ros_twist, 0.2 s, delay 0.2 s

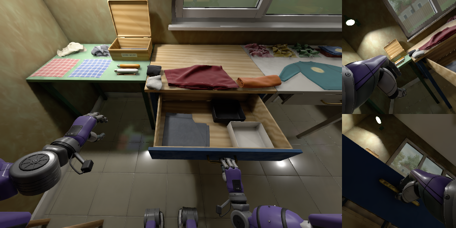R 325 -260 686, 82 -1 -57, 57 0 82, 0, tips 16 46 123, 23 54 125, 4 50 123, -13 53 122. L 399 274 895, 47 0 -88, -88 0 -47, 40, tips 15 -20 124, 21 -75 125, 4 -74 125, -13 -75 121. Base. Head 0 53. Camera 166 0 1296, 61 0 -80, 0 -100 0

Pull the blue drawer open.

right_twist: {linear: {x: 0.006, y: -0.002, z: 0.000}, angular: {x: 0.00, y: 0.00, z: 0.00}}
right_gripper: {position: 0.000}
right_thumb: {thumb_x: 0.000, thumb_y: 0.000, thumb_z: 0.000}
right_index: {index_x: 0.000, index_y: 0.000, index_z: 0.000}
right_middle: {middle_x: 0.000, middle_y: 0.000, middle_z: 0.000}
right_ring: {ring_x: 0.000, ring_y: 0.000, ring_z: 0.000}
left_twist: {linear: {x: 0.000, y: 0.000, z: 0.000}, angular: {x: 0.00, y: 0.00, z: 0.00}}
left_gripper: {position: 0.040}
left_thumb: {thumb_x: 0.000, thumb_y: 0.000, thumb_z: 0.000}
left_index: {index_x: 0.000, index_y: 0.000, index_z: 0.000}
left_middle: {middle_x: 0.000, middle_y: 0.000, middle_z: 0.000}
left_ring: {ring_x: 0.000, ring_y: 0.000, ring_z: 0.000}
cmd_vel: {linear: {x: -0.002, y: 0.000}, angular: {z: 0.00}}
head: {pan: 0.00, tilt: 0.00}
